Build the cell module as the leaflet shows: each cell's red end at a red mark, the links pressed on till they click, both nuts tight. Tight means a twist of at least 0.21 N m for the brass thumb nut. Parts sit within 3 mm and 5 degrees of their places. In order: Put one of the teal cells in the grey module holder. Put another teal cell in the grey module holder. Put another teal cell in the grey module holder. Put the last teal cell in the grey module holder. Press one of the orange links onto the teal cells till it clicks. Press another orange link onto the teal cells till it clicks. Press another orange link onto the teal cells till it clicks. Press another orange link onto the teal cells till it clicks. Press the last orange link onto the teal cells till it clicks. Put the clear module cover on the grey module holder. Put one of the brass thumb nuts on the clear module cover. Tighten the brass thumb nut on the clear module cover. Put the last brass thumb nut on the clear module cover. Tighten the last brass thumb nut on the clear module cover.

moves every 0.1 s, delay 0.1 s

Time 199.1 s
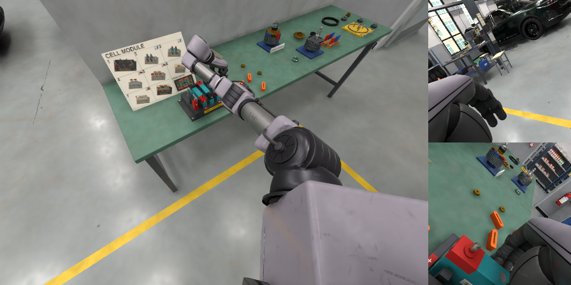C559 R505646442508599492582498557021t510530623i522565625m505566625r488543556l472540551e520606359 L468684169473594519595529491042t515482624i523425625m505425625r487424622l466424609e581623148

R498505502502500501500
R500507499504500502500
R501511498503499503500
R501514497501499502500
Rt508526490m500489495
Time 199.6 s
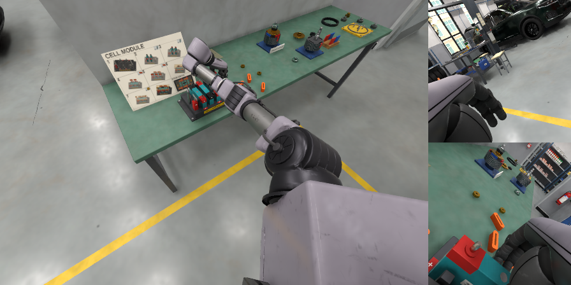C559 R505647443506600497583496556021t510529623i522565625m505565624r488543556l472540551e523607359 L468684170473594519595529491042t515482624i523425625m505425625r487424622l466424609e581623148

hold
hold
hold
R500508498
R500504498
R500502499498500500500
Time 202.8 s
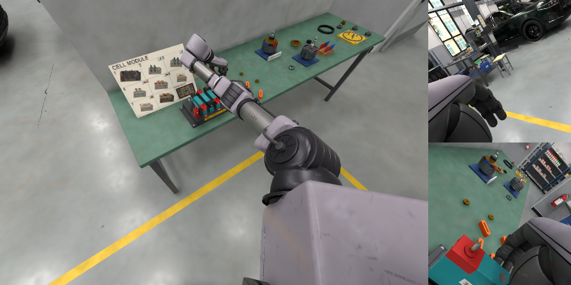C559 R505644442509599491583497556021t511529623i522565625m505566624r488543556l472540551e518605359 L468682169473595519595529491042t515482624i523425625m505425625r487424622l466424609e581622147

R500476501e500478500 L500479501e500479500
R499476501e500479500 L500480501e500479500
R499477501e500479500 L500481501e500480501
R500476501e500479500 L500480501e500480501
R500478501e500479500 L500481501e500480501
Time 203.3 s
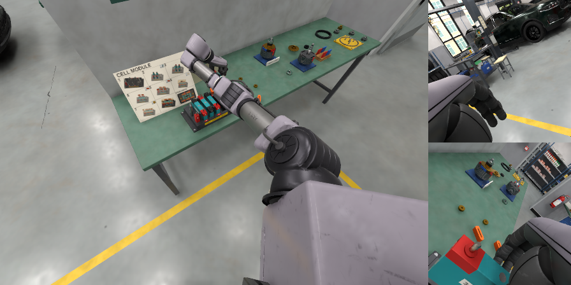C559 R505644442509599491583497556021t511529623i522565625m505566624r488543556l472540551e518605359 L468682169473594519595529491042t515482624i523425625m505425625r487424622l466424609e581622147

R500477501e500478500 L499479501e500479500
R500476501e500478500 L499479501e500479500
R500475501e500478500 L500478501e500479500
R500476501e500479500 L500479501e500479500
R500476501e500478500 L500480501e500479500
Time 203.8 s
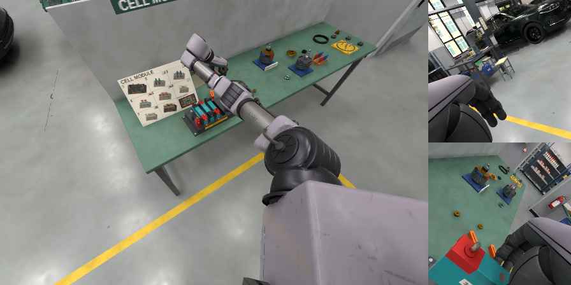C559 R505644442509599491583497556021t511529623i522565625m505566624r488543556l472540551e518605359 L468682169473594519595529491042t515482624i523425625m505425625r487424622l466424609e581622147

R500477501e500478500 L500480501e500479501
R500479501e499479500 L500482501e500480501
R499482501e499480499 L500485501e499481502
R499487501e499486499 L500491501e499487502
L500496501
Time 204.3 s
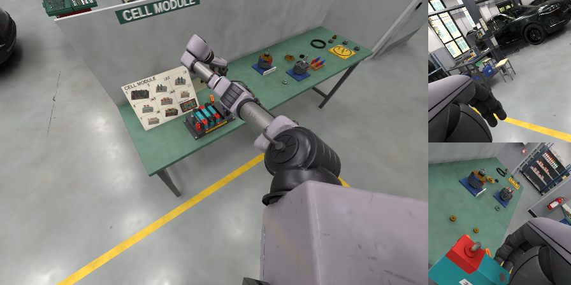C559 R505645442509599491583497556021t511529623i522565625m505566624r488543556l472540551e518605359 L468683169473594519595529491042t515482624i523425625m505425625r487424622l466424609e581623148

hold
hold
hold
hold
B501500499
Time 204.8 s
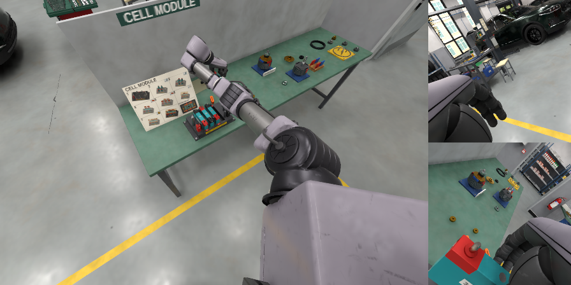C559 R505646442509599491583497556021t511529623i522565625m505566624r488543556l472540551e518605359 L468684169473594519595529491042t515482624i523425625m505425625r487424622l466424609e581623148

B509498493
B522494481
B537489468
B548485459
B554483454
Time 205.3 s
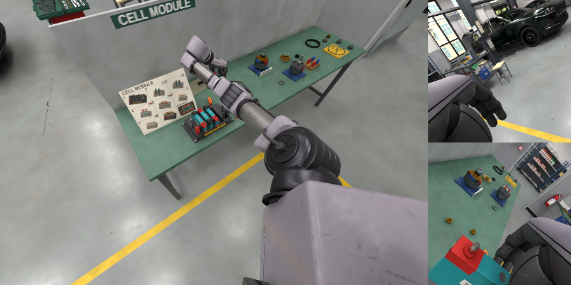C559 R505646442509599491583497556021t511529623i522565625m505566624r488543556l472540551e518605359 L469684169473594519595529491042t515482624i523425625m505425625r487424622l466424609e581623148

L498500502 B553484455
B545487461
B534491470
B518495484
hold
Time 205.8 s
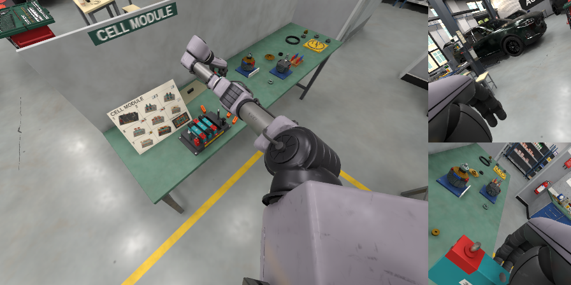C559 R505645442509599491583497556021t511529623i522565625m505566624r488543556l472540551e518605359 L468684170473594519595529491042t515482624i523425625m505425625r487424622l466424609e581623148

hold
hold
hold
hold
hold
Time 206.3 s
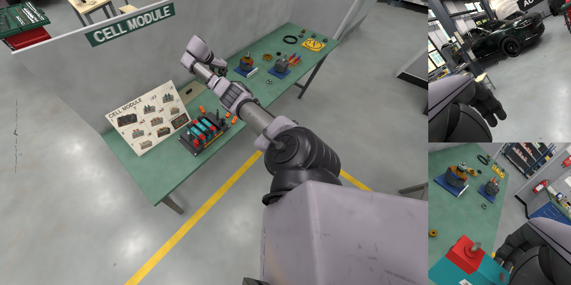C559 R505645442509599491583497556021t511529623i522565625m505566624r488543556l472540551e518605359 L468684169473594519595529491042t515482624i523425625m505425625r487424622l466424609e581623148

R500495501
R499486501
R498474502500499500500
R494466504500495500500
R488467506500491500500
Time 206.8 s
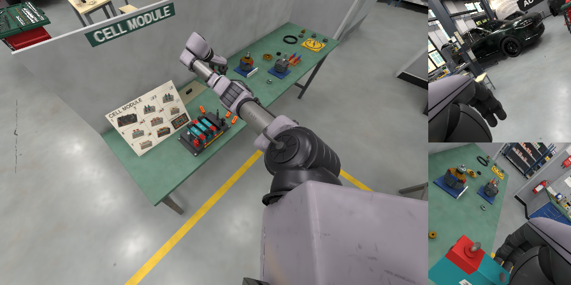C559 R504641442509599491583497556021t511529623i522565625m505566624r488543556l472540551e518604360 L468684169473594519595529491042t515482624i523425625m505425625r487424622l466424609e581623148

R478485504500486500500
R470507499500483500500
R465525488500482500500t505526491m500487495
R464529480500483500500
R466529473500485500500
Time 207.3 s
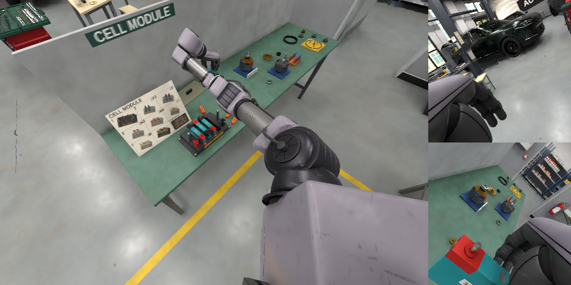C559 R493639441511599494566497575021t511529623i522565625m505566625r488543556l472540551e516606358 L468684169473594519595529491042t515482624i523425625m505425625r487424622l466424609e581623148

R469525468500488500500
R471522462500489501500
R471520458500490501500
R474518458500492500500
R475517456499493500500
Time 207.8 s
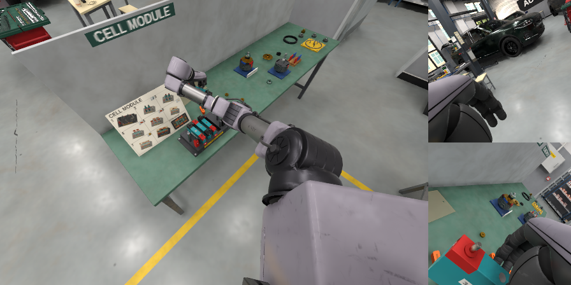C559 R476653423512599498547496588021t511529623i522565625m505566625r488543556l472540551e521621350 L468684169473595519595529491042t515482624i523425625m505425625r487424622l466424609e581623148

R476515455499494500500
R477514453499495500500
R478513454499495500500
R478514453500495500500
R479514454500496500500
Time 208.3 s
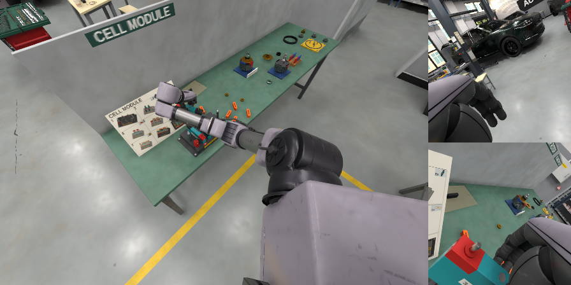C559 R464662399513599499537497593021t511529623i522565625m505566625r488543556l472540551e519634337 L468684169473595519595529491042t515482624i523425625m505425625r487424622l466424609e581623148

R479515454499496500500
R479516454499497500500
R480519455500497500500
R481522456500497500500
R482526459500497500500
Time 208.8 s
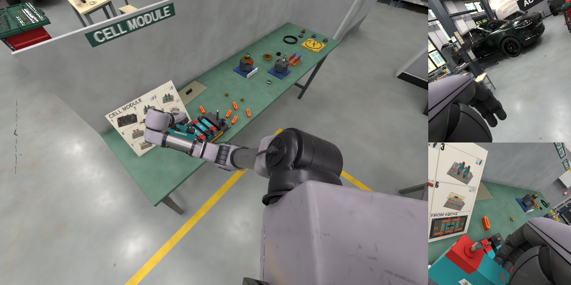C559 R453672374513599500530496595021t511529623i522565625m505566625r488543556l472540551e512645317 L468684169473595519595529491042t515482624i523425625m505425625r487424622l466424609e581623148

R484533465
R487539472499499500500
R492542483
R496542493500499500500
R499533500
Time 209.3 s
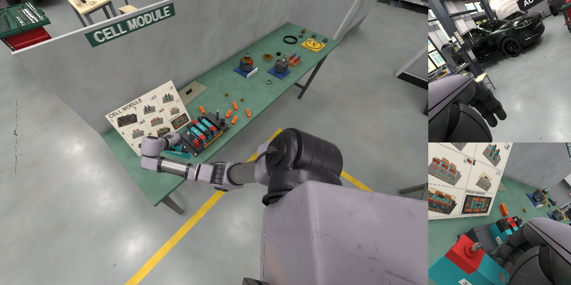C559 R446692357513599499527497596021t511529623i522565625m505566625r488543556l472540551e508649301 L468684169473595519595529491042t515482624i523425625m505425625r487424622l466424609e581623148

R500522501500500501500
R500510501
R500502501
hold
hold
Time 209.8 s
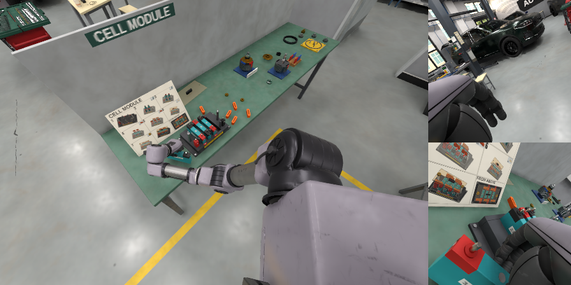C559 R446704356513599500527497596021t511529623i522565625m505566625r488543556l472540551e508649299 L468684169473594519595529491042t515482624i523425625m505425625r487424622l466424609e581623148

R498500500501503499500
R497503499501505497500
R497505499
R498504501501501499500
R500504501
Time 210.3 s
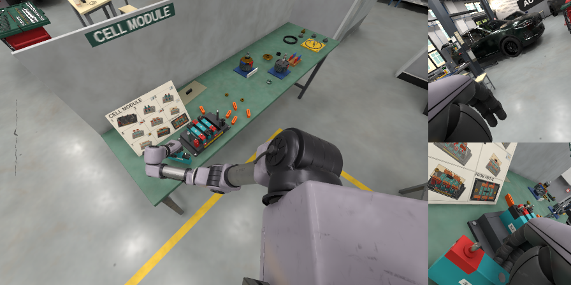C559 R445706356515599500531496595021t511529623i522565625m505566625r488543556l472540551e504648299 L468684169473594519595529491042t515482624i523425625m505425625r487424622l466424609e581623148

R499502501i499487496m500486493
R499500501
R499499501
hold
hold
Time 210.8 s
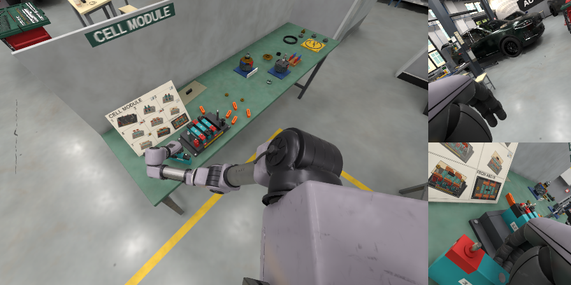C559 R445708356515599501531495595021t511529623i522565625m505566625r488543556l472540551e504648299 L468684169473594519595529491042t515482624i523425625m505425625r487424622l466424609e581623148

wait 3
R499498500
hold
hold
R500500500t502514496i500494498m500493497
Rt500501500i500499500m500499500
Rt500499500i500501500m500501500
hold
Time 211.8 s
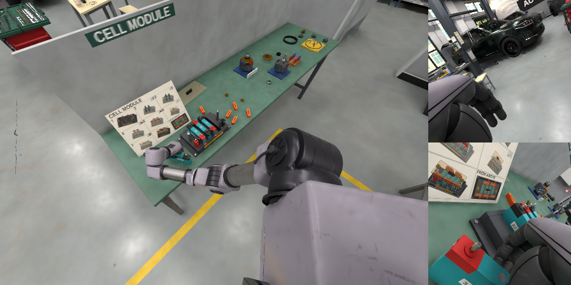C559 R445708356515599501531494595023t511528623i522566625m505566625r488543556l472540551e504648298 L468684170473594519595529491042t515482624i523425625m505425625r487424622l466424609e581623148

Rt500500499i500501500m500501500
Rt500499500i500501500
Rt500495500i500505500m500504500
Rt502491501i501509500m500509500r500498504l500499504
Rt503491501m500509500r500499505
Rt503495501i500504500m500505500r500499505l500499504
Rm500501500r500499505l500499504
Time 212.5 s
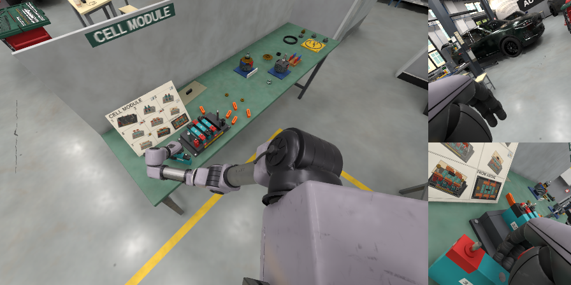C559 R445708356515599501531495595041t513519624i523576625m505576625r488542559l472540554e504648298 L468684170473594519595529491042t515482624i523425625m505425625r487424622l466424609e581623148

Rm500499500r500499505l500499504
Rt501500500r500499504l500499504
Rr500499502l500499502
R500498500
R500497500
